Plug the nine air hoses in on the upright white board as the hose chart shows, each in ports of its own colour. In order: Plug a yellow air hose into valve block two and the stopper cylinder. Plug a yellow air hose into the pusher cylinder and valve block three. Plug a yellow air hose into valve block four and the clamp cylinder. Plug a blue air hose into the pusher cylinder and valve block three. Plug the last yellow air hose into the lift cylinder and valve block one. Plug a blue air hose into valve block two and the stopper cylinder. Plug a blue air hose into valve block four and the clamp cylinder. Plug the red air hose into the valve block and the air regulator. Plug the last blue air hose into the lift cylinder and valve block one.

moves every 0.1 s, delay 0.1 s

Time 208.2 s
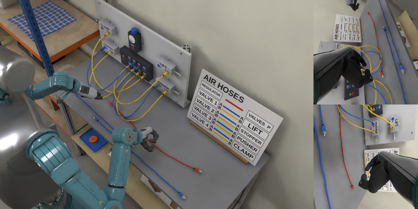C550 R495792435553583480532502595006t517532606i518562608m506543574e450779357 L419788504505588548402496518005t518467606i518438608m506456574e334781502

hold
hold
R501500500
R502502497500501500500 L500502500500498500500
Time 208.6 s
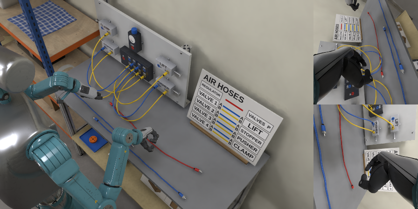C550 R495792435553582480532502595006t517532606i518562608m506543574e443783362 L419789504505588548402496518005t518467606i518438608m506456574e334781502

R505505494501502500500 L500505501500495500500
R510509489501504500500 L501510500500492499500
R514512485502506501500 L501514500500488498500
R518515481502507501500 L501517501501485498500
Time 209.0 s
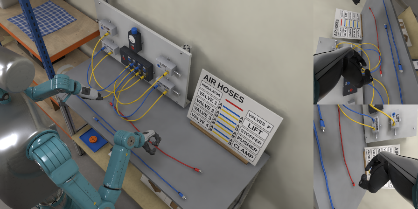C550 R497794432552583479535502594006t517532606i518562608m506543574e442783359 L419791504502588548401496511005t518467606i518438608m506456574e334783500

R520517478502508500500 L501520501501483498500
R521519477503508500500 L502521501501482498500
R521519476503508501500 L502521501501481498500
R521518476503509501500 L501521502501481497500
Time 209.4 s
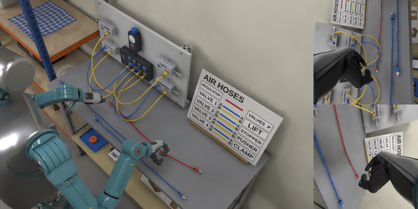C550 R507802422548584476547498588006t517532606i518562608m506543574e439783354 L419800505491587548401499483005t518467606i518438608m506456574e335786492

R521518477503509500500 L501521501500482497500
R520519477502508500500 L501521501500482498500
R520518477502508501500 L501520501501482498500
R520518477502509501500 L501521500501482498500
